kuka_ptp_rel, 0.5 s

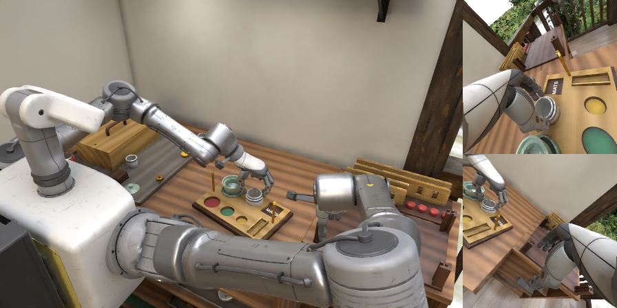R joints 42 122 -56 122 -82 31 -162, 446 -442 176, 0 0 -100, 100 9 0, 70, tips 12 8 134, 25 94 136, 6 94 135, -11 94 131. L joints 90 26 -93 101 61 -38 45, 593 -170 69, 1 -2 -100, -44 90 -2, 49, tips 13 -17 134, 26 -82 135, 7 -82 135, -12 -47 60. Torso joints 643. Base. Camera -247 -572 866, 71 41 -57, 49 -87 -2

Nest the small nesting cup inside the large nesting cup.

R: PTP_REL {A1 -0.03, A2 0.01, A3 0.04, A4 0.10, A5 -0.19, A6 -0.02, A7 0.21}
R: GRIP(69.8)
L: PTP_REL {A1 5.86, A2 4.06, A3 1.71, A4 3.75, A5 7.12, A6 -1.36, A7 -1.05}
L: GRIP(62.1)
L: SET_thumb({thumb_x -1.1, thumb_y 4.0, thumb_z -0.2})
L: SET_index({index_x 0.1, index_y -6.9, index_z 0.0})
L: SET_middle({middle_x 0.0, middle_y -7.7, middle_z -0.2})
L: SET_ring({ring_x 1.1, ring_y 2.6, ring_z 9.8})
